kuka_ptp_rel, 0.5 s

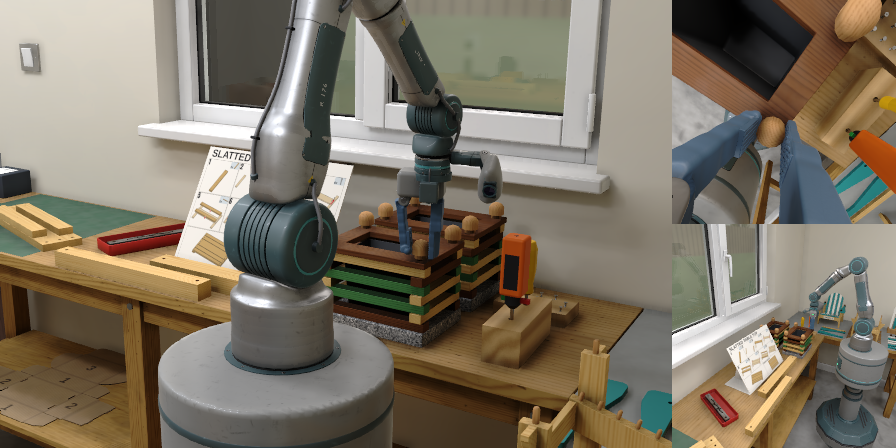R joints 26 11 127 1 42 154, 389 -170 186, 0 1 -100, 0 -100 -1, 29. Torso joints 133. Base. Camera -1107 -351 647, 94 22 -27, 23 -97 0

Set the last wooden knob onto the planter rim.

PTP_REL {A1 0.03, A2 -0.15, A3 0.21, A4 0.15, A5 -0.27, A6 -0.11}
GRIP(43.4)
